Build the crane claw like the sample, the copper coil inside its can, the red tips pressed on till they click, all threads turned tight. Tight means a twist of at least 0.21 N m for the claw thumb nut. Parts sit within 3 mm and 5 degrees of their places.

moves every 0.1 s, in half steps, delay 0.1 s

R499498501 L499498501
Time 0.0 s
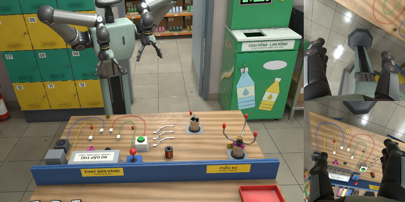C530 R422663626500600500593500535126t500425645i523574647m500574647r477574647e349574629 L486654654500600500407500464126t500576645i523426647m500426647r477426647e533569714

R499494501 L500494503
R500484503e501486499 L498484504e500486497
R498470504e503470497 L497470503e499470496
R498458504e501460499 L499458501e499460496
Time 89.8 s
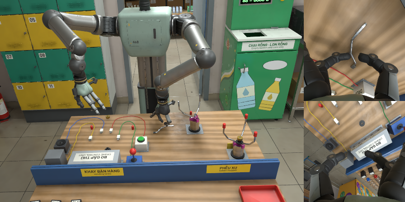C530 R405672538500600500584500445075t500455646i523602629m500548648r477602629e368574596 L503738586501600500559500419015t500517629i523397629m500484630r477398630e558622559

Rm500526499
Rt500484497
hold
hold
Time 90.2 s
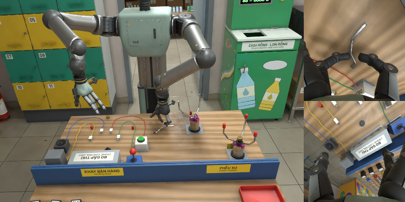C530 R405672538500600500584500445126t500425645i523602629m500573647r477602629e368574596 L503738587501600500559500419015t500517629i523397629m500484630r477398630e558622559

Rt500504500m500497500 L500504506500502500500
Rt500505500m500495500 L497512508501504501500
Rt500505500 L494524511501506501500e502528509
Rt500504500m500496500 L495532513499506501500e508542514
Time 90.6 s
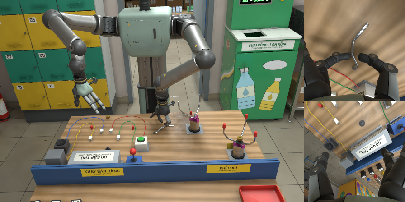C530 R405671538500600500584500445122t500429645i523602629m500569647r477602629e368574596 L502741588500600501556501417015t500517629i523397629m500484630r477398630e558626560

Rt500504500m500496500 L497530511499504501500e504536513
L500526506
Rt500502501m500496501r500500501 L500520503500502500500
Rt500511503i500496504m500481503r500497503 L501512501
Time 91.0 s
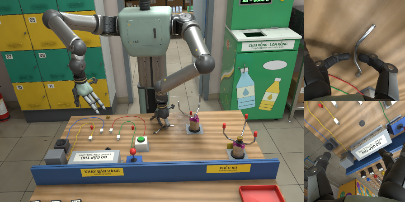C530 R406672538500600500584500445114t500433645i523602629m500565647r477603629e368574596 L502746589500600500555500416015t500517629i523397629m500484630r477398630e558631562

Rt500501499i500501500m500500499r500500501 L500504503
Rt500506501i500499501m500492501r500499501
Rt500496498i500501499m500509498r500501499
Ri500502498r500501499 L501500501
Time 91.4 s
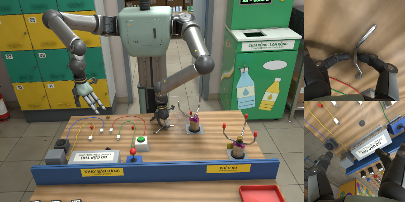C530 R405671538500600500584500445102t500437646i523600631m500557649r477601631e368574596 L502747589500600500554500416015t500517629i523397629m500484630r477398630e558632562

Rm500507498
Rr500503497
hold
R504498502
hold
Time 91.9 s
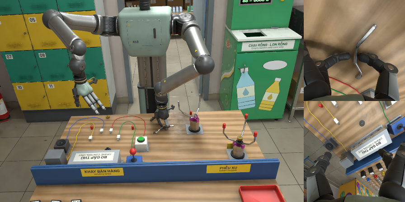C530 R405672538500600500584500445112t500434645i523601631m500564647r477601631e368574596 L502747589500600500554500416015t500517629i523397629m500484630r477398630e558632562

R501498501
hold
Lt500501500
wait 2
Lt500497500m500503500
L501502501t500495500m500505500
hold
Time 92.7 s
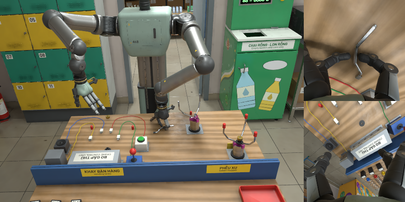C530 R406671538500600500584500445112t500434645i523601631m500564647r477600631e369574596 L502747589500600500554500416013t500517629i523397629m500485630r477398630e558632562

Lm500504500
L501500501t500497501m500504501
Lt500497501m500504501
Lt500497500m500505500
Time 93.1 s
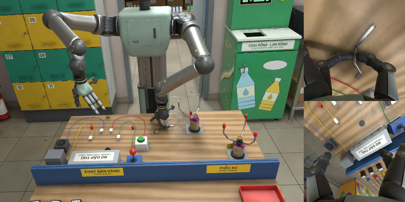C530 R406671538500600500584500445112t500434645i523601631m500564647r477600631e369574596 L502747589500600500554500416004t500512629i523397629m500491631r477398630e558632562

Lt500500499m500501499
Lt500499498i500504504m500504497r500502502
Li500506505r500506505
Lt500497499i500506505m500505498r500507506
Li500506505r500507506
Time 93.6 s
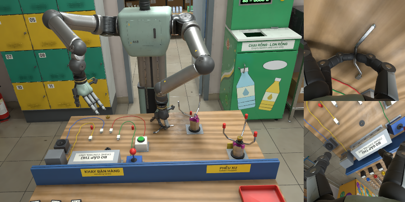C530 R406672538500600500584500445112t500434645i523601631m500564647r477600631e369574596 L502747589500600501554501416002t500512628i523401632m500492630r477400632e558632562

Li500506505r500507505
Li500506505r500507505
Li500507505r500507505
Rt500505500i500502498m500496500r500502498 L503500500i500504503
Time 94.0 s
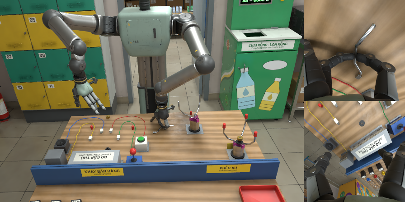C530 R406671538500600500584500445112t500434645i523601631m500564647r477600631e369574596 L501747589499600501554502416002t500512629i523403634m500492630r477403634e558632562

Rt500508500m500493500 L503498500i500501501r500505503
Rt500511500m500490500 L503492500t500497498m500505497r500503502
Rt500509500m500489500 L503484500t500496498i500500499m500506497
Rt500507500m500489500 L500472492i500499499
